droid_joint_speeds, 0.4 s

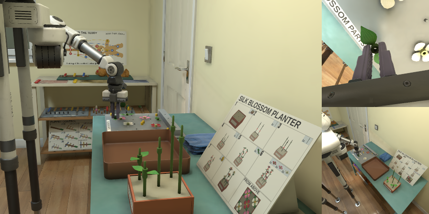R joints -99 109 114 135 94 60 75, 498 205 75, 0 0 -100, 95 -32 0, 12. Torso joints 678. Base. Camera 434 -1248 466, 19 95 -23, 98 -19 2

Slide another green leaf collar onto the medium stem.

[0.28, 0.01, -0.14, 0.05, -0.09, 0.09, -0.21, 0.93, 0.000, 0.000, 0.000, 0.000]
